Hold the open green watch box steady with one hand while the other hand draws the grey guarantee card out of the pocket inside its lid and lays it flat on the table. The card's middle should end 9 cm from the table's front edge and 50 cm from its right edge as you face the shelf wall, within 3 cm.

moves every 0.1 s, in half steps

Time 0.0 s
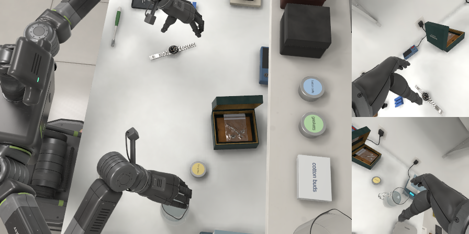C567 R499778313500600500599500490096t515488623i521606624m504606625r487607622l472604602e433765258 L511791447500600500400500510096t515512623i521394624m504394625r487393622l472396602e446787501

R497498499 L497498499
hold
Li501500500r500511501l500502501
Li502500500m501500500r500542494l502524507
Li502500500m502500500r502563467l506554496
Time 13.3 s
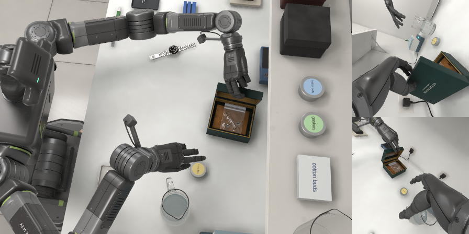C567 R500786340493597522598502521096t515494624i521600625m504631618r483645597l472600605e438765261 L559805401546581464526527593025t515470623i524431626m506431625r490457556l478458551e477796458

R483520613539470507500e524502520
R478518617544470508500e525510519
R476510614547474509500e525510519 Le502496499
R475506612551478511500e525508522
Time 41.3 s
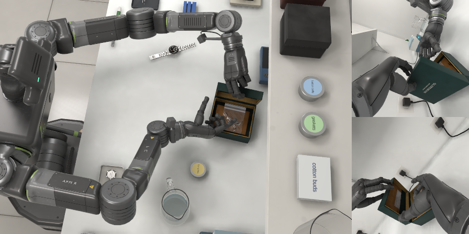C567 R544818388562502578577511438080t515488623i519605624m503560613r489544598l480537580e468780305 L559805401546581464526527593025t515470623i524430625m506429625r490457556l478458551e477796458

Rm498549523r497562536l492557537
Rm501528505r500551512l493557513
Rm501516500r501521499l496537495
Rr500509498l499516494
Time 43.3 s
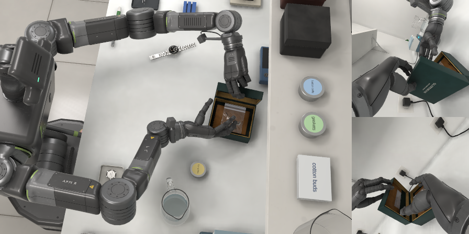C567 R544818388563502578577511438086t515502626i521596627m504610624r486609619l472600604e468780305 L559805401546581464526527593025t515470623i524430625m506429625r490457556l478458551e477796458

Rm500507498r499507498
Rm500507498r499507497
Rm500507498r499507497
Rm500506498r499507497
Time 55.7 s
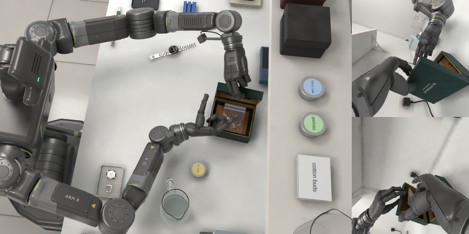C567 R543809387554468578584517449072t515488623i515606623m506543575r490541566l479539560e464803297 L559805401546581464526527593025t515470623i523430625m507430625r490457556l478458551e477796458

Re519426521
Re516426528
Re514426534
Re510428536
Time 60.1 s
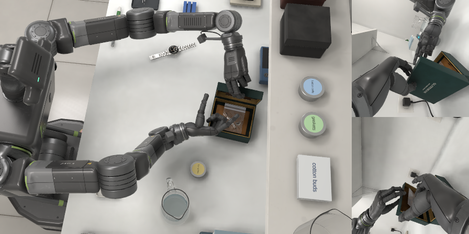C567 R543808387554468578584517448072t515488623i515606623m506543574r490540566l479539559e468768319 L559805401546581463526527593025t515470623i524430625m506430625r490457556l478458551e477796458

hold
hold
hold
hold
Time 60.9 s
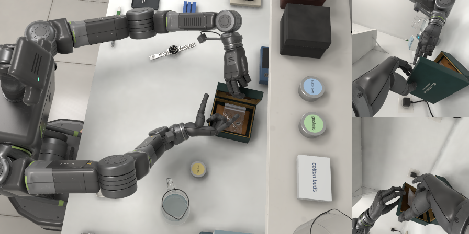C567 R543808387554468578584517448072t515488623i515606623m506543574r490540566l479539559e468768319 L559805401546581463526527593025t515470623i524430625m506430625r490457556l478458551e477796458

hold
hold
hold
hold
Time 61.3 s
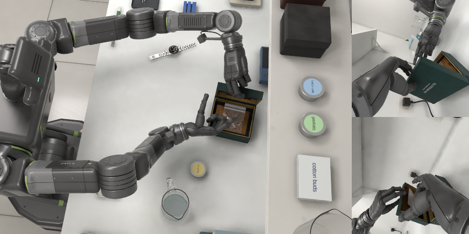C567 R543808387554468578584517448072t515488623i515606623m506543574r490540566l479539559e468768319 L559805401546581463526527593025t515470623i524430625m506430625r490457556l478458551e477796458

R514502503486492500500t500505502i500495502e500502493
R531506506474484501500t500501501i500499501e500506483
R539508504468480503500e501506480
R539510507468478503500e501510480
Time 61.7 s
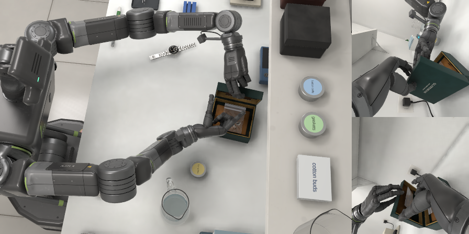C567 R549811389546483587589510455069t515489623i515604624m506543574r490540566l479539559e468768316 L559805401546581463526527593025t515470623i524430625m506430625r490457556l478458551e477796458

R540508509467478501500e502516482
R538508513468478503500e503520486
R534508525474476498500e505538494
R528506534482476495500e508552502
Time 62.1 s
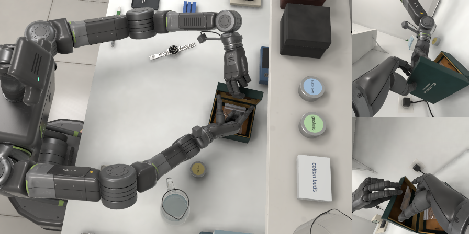C567 R556813392533499595595503468069t515489623i515603624m506543574r490540566l479539559e468772313 L559805401546581464526527593025t515470623i524430625m506430625r490457556l478458551e477796458

R516506530491484497500e507548507
R508498522e505530507
R501494519500498500500e503520508
R501498516e503520508
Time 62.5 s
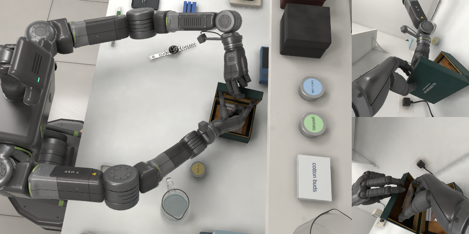C567 R558814398525503597597500475069t515489623i515603624m506543574r490540566l479539559e469779314 L559805401546581463526527593025t515470623i524430625m506430625r490457556l478458551e477796459

R501494509
hold
hold
hold
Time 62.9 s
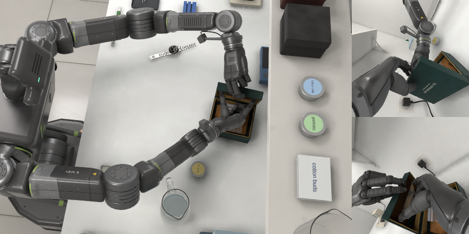C567 R559814399525503597597501475069t515489623i515603624m506543574r490540566l479539559e469780315 L559805401546581464526527593025t515470623i524430625m506430625r490457556l478458551e477796459

Rt500504501i500497501
R498498497t500507501i500495501e501516494
Ri500495501e501516494
Ri500496500
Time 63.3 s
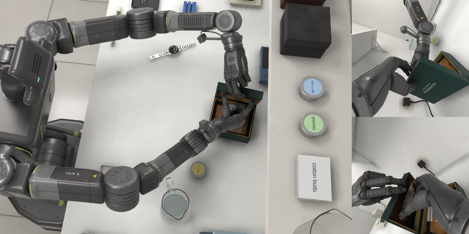C567 R559814399525503597597501475061t515495624i515598626m506543574r490540566l479539559e469781314 L559805401546581464526527593025t515470623i524430625m506430625r490457556l478458551e477796459

R497498499i500496500
Ri500496500
Rt500499500i500498501
Rt500503501i500495501m500500498r500500498l500501499
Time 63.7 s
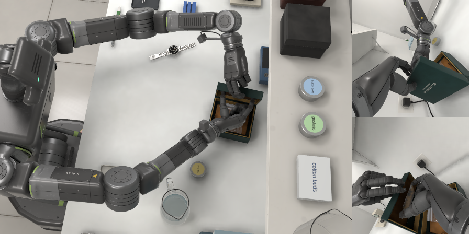C567 R559814399525503597597501475059t515495625i515595626m506543574r490540566l479539559e469781314 L559805401546581463526527593025t515470623i524430625m506430625r490457556l478458551e477796459

Rt500510502i500489501m500500497r500500497l501500497
Rt500511502i500489501m500500497r500500497l501501497
Rm500500497r500500497
Rt501510501m500500497r500500497l501500498
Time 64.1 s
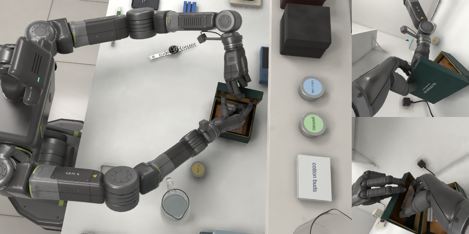C567 R559814399525503597597500475056t514497625i515593626m506544570r490540563l479540556e469781314 L559805401546581463526527593025t515470623i524430625m506430625r490457556l478458551e477796459

R496498501m500500497r500500497l500500498
Rm500500497r500500497l500500498
R497496499 Lt504492498
Rm500500497r500501497l500501498
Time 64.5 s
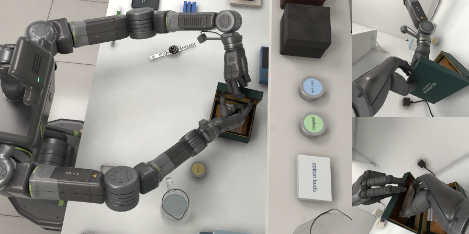C567 R558814399525503597597500475056t515497625i515593626m506544567r491540560l479540554e469781314 L559805401546581463526527593025t515470623i524430625m506430625r490457556l478458551e477796459

hold
R498496497t500509501m501500497l500501498
R497494495m500501498r499501498
R495494493497500499500e500508490
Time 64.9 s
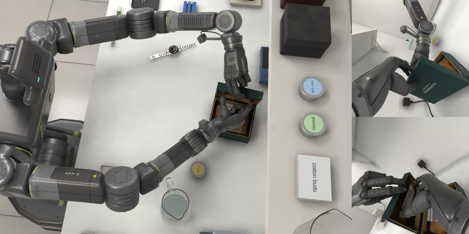C567 R558813399525503597597500475056t515497625i515593626m506544563r490541557l479541552e469781313 L559805401546581463526527593025t515470623i524431625m506430625r490457556l478458551e477796459

R495494493e499508488
R496494491496500501500i501490501m500501499r500502499l500501499e498504487
R495494486492500503500e499498484
R492496478488502503500e496482481
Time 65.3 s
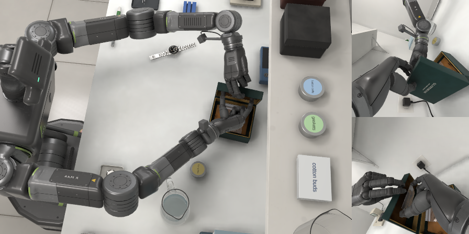C567 R558813397525508596597500474057t515497625i515593626m506545563r490543556l478542551e469781310 L559805401546581463526527593025t515470623i524431625m506430625r490457556l478458551e477796459

R488498472485506506500e495466482
R481496469484512509500e491446487
R474492469488518511500e487434492
R468492468491520511500e485432496
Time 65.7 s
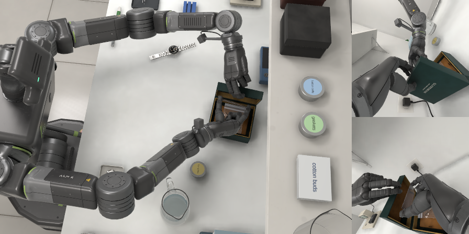C567 R554813391533519592594503465057t515497625i515593626m506545562r490543556l478542551e467770307 L559805401546581463526527593025t515470623i524431625m506430625r490457556l478458551e477796459

R468494468491522511500e483438497
R477494474493516507500e486456497
R488496486496508505500e495480503
Re499496503
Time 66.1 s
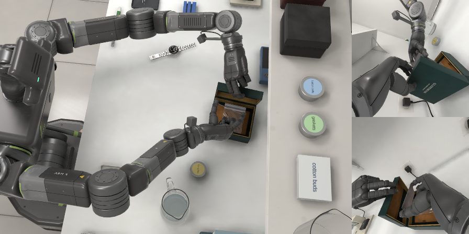C567 R551812386541524588590506457057t515497625i515593626m506545562r490543556l478542551e464761306 L559805401546581463526527593025t515470623i524431625m506430625r490457556l478458551e477796458

R497498499500500500500
hold
R499498498
R496498498499502503500
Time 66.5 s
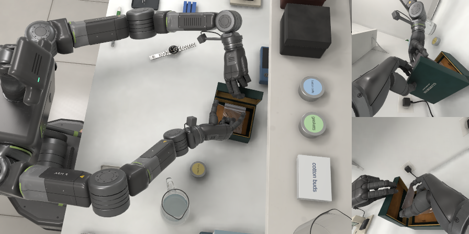C567 R551812386541524588590506457057t515497625i515593626m506545562r490543556l478542551e464761307 L559805401546581463526527593025t515470623i524431625m506430625r490457556l478458551e477796459

R475498495501510512500e493480500
R452498490500520522500e486462497
R439498486500524529500e481454496 Le501504494
R438504487498524533500e479454498
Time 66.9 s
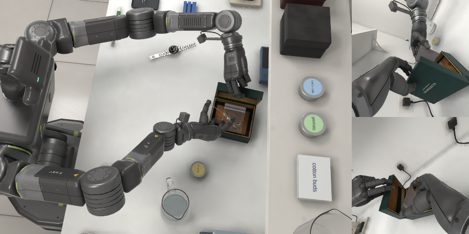C567 R543813384547530583583517447057t515497625i515593626m506545562r490543556l478542551e461754306 L559805401546581463526527593025t515470623i524431625m506430625r490457556l478458551e477796458

R438502487498524533500e478450510
R438502487500524532500e476446521
R439500486499526530500e477456513
R439502486499526530500e480464509
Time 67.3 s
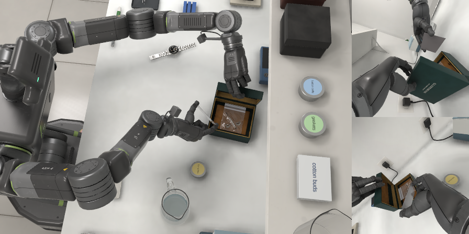C567 R530814381554543573564535432057t515497625i515593626m506545562r490543556l478542551e457744308 L559805401546581463526527593025t515470623i524431625m506430625r490457556l478458551e477796458

R439502486500524532500e483474504
R440498488500524532500e488482496
R440500488498526533500e491488494
R440500488500526532500
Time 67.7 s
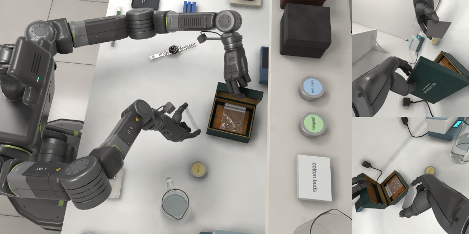C567 R520815378555553564545546423057t515497625i515593626m506545562r490543556l478542551e454739307 L559805401546581464526527593025t515470623i524431625m506430625r490457556l478458551e477796458

R440504488500524532500e497500492
R442504486500524532500e502508489
R441504485500524532500
R442504486500526532500
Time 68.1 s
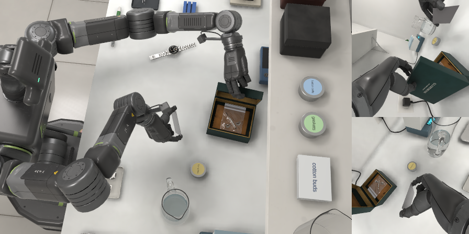C567 R506817375552567554517553417057t515497625i515593626m506545562r490543556l478542551e453739306 L559805401546581464526527593025t515470623i524431625m506430625r490457556l478458551e477796458

R442506486500526532500e509516489
R443508488500524532500e514524488
R444508485500524532500e512520492
R444508485499526530500e508512497
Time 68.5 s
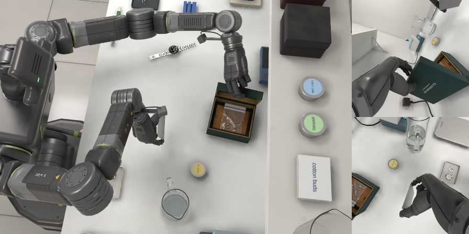C567 R494819372544577545491554416057t515497625i515593626m506545562r490543556l478542551e454741304 L559805401546581464526527593025t515470623i524431625m506430625r490457556l478458551e477796458

R442508486499526530500e513524491
R444512485500524532500e517534486
R444512485500524532500
R444510485500524532500
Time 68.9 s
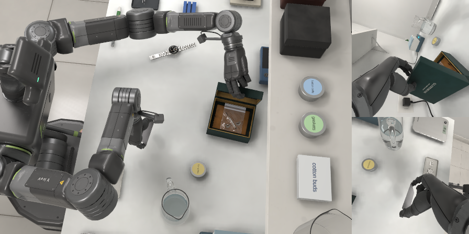C567 R482821369534586538465549420057t515497625i515593626m506545562r490543556l478542551e456746302 L559805401546581464526527593025t515470623i524431625m506430625r490457556l478458551e477796458

R444510485499524530500
R444510485500526532500
R444512485500526532500e504514488
R444510485500524532500e503514486
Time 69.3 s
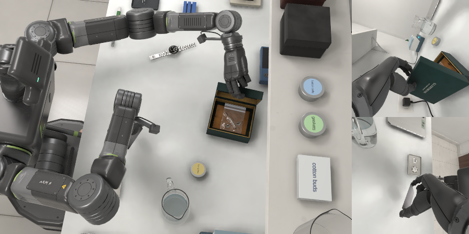C567 R472824367523592533444540427057t515497625i515593626m506545562r490543556l478542551e457749300 L559805401546581464526527593025t515470623i524431625m506430625r490457556l478458551e477796458

R444510485500524532500e503518483
R445512484500524532500e504520481
R444512482499524530500
R444512485499524530500
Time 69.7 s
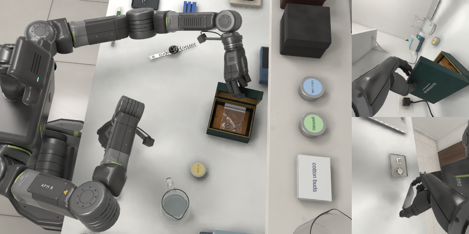C567 R460826363508595530426526438057t515497625i515593626m506545562r490543556l478542551e458752296 L559805401546581464526527593025t515470623i524431625m506430625r490457556l478458551e477796458

R443518484500526532500
R445524484500524532500
R447528483500524532500e501534470
R451532485499522527500
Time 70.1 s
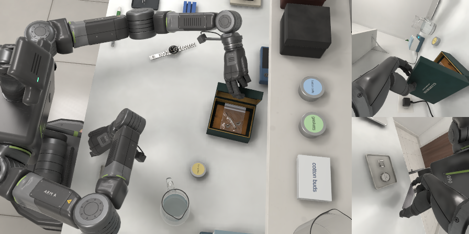C567 R447832360490595530411505455057t515497625i515593626m506545562r490543556l478542551e458759290 L559805401546581464526527593025t515470623i524431625m506430625r490457556l478458551e477796458

R467540491500514517500
R482548495501506509500
R496538498
R499524498
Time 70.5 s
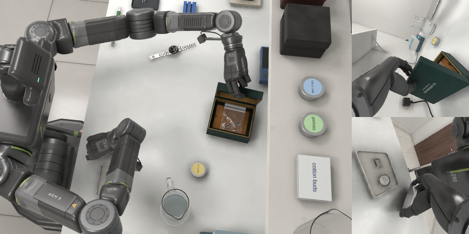C567 R444840359486594531409500459057t515497625i515593626m506545562r490543556l478542551e460766288 L559805401546581464526527593025t515470623i524431625m506430625r490457556l478458551e477796458

R500514500e503504505
R498512501e504502509
R500512500
R499512498
